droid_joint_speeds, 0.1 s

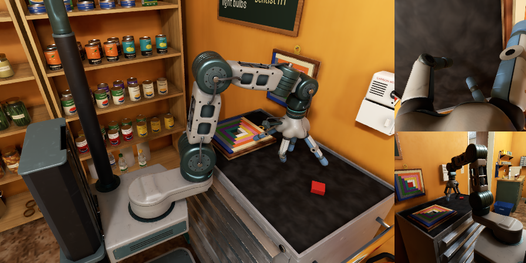R joints 4 12 3 108 -6 68 -38, 553 -84 1022, 4 3 -100, 89 46 4, 50, tips 0 -34 157, 124 0 138, 0 34 158, -124 0 139. Torso joints 577. Base. Camera -34 -585 1567, 35 77 -54, 90 -43 -2

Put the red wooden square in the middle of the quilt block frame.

[0.49, -0.06, 0.39, -0.45, 0.10, 0.12, -0.97, 0.69, 0.000, 0.000, 0.000, 0.000, 0.000, 0.000, 0.000, 0.000, 0.000, 0.000, 0.000, 0.000, 0.000, 0.000, 0.000, 0.00]
